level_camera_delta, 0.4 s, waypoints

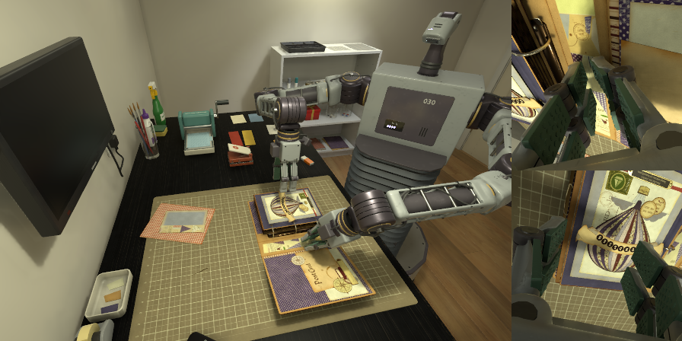R 92 518 651, -2 99 -13, 19 -13 -97, 68. L 163 599 477, -39 86 33, 33 47 -82, 14. Camera 626, 0 59 81, 100 0 0

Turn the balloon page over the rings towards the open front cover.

R555510510500499495500 L500503502500500500499
